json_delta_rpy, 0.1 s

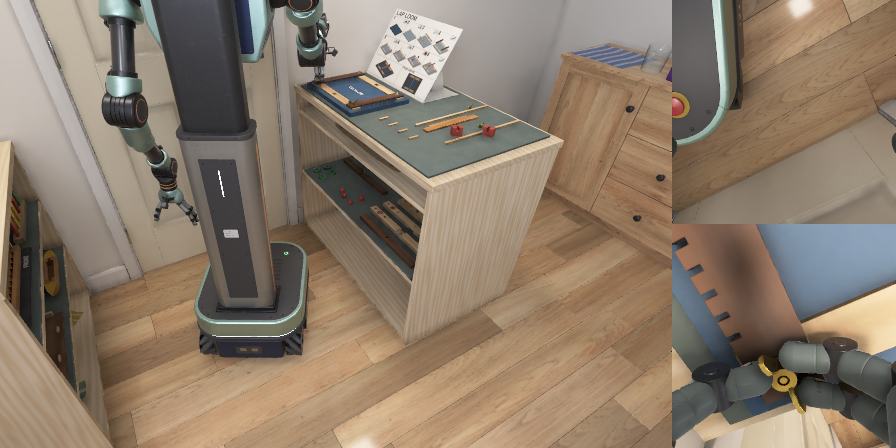R 609 -253 841, 0 0 -100, -99 -15 0, 8, tips 0 -15 129, 12 6 130, -12 15 131. L 80 286 488, 0 6 -100, 3 100 6, 126, tips 0 75 145, 12 -74 147, -12 -74 147. Base. Camera -1184 -337 1480, 78 0 -62, 1 -100 0

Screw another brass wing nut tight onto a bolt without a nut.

{"right": {"position": {"x": -0.2, "y": -0.3, "z": 0.7}, "rotation": {"roll": 0.0, "pitch": -0.4, "yaw": 0.3}, "grip": 0.03, "middle": {"middle_x": 0.0, "middle_y": 1.5, "middle_z": 1.6}}}
